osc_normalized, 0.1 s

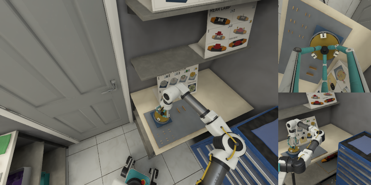R 593 -10 100, 1 0 -100, 77 63 1, 26, tips 0 -19 199, 17 9 199, -17 10 199. Base. Camera 186 23 919, 53 23 -82, 39 -92 0

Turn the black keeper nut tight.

[-0.005, -0.002, 0.000, 0.000, 0.001, -0.295, 0.87, 0.000, 0.007, 0.000, -0.009, -0.006, -0.003, 0.000, 0.000, 0.000, 0.000, 0.000, 0.000]
